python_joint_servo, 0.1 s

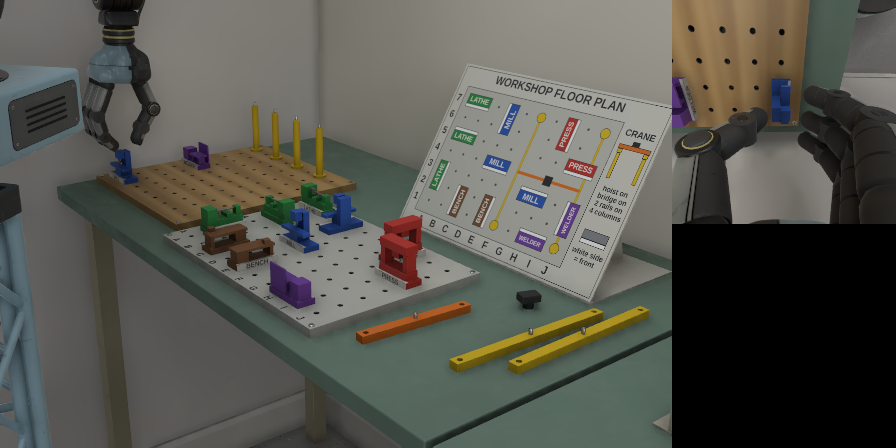R joints 19 56 41 102 -47 44 -94, 702 135 92, -6 3 -100, -78 62 6, 36, tips 0 -31 176, 30 29 178, 0 29 178, -30 29 178. Torso joints 610. Camera -813 -743 539, 90 26 -35, 28 -96 0
arm.servo_j([0.325, 0.982, 0.715, 1.777, -0.829, 0.770, -1.646])
arm.gripper.move(0.036)
arm.move_thumb(0.000, -0.031, 0.176)
arm.move_index(0.030, 0.029, 0.178)
arm.move_middle(0.000, 0.029, 0.178)
arm.move_ring(-0.030, 0.029, 0.178)
torso.move(0.610)

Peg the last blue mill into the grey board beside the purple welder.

arm.servo_j([0.308, 0.996, 0.707, 1.761, -0.844, 0.761, -1.649])
